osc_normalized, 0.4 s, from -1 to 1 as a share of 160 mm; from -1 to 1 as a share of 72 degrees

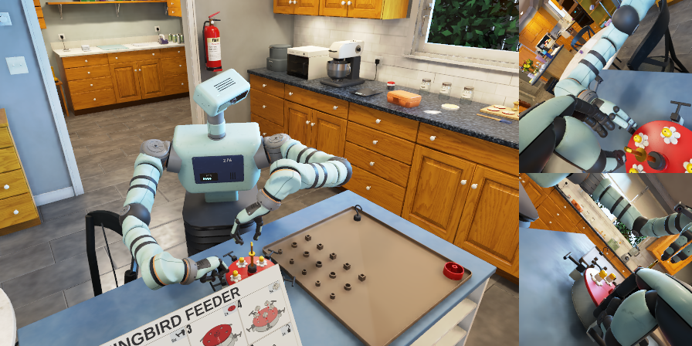R 579 3 41, -19 37 -91, -41 81 42, 0, tips 18 37 68, 15 40 104, 5 37 63. L 572 84 169, 1 1 -100, -17 98 1, 27, tips 13 -20 104, 20 -60 106, 5 -60 105. Base. Camera 1341 47 752, -89 8 -45, 9 100 -1

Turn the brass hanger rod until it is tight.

[0.000, 0.000, 0.000, 0.000, 0.000, 0.000, 1.00, 0.000, 0.000, 0.000, 0.000, 0.000, 0.000, 0.000, 0.000, 0.000, -0.008, 0.012, -0.004, -0.005, 0.003, 0.426, 0.30, 0.000, 0.011, 0.001, 0.000, 0.000, 0.000, 0.000, 0.000, 0.000, 0.000, 0.000, 0.000]
